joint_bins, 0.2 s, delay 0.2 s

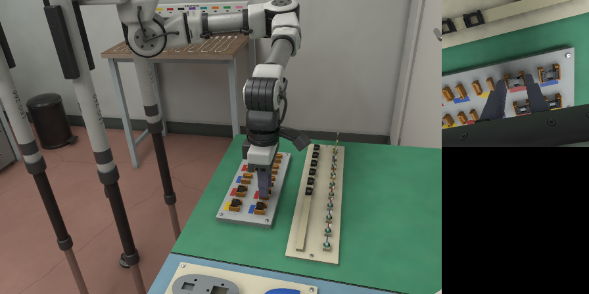R joints -22 93 100 115 92 79 87, 606 -254 837, 0 0 -100, 0 -100 0, 29. Torso joints 637. Base. Camera 752 -934 1346, -29 82 -50, 95 29 -8

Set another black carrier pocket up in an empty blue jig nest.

125 128 128 112 126 128 147 68 128 128 128 128
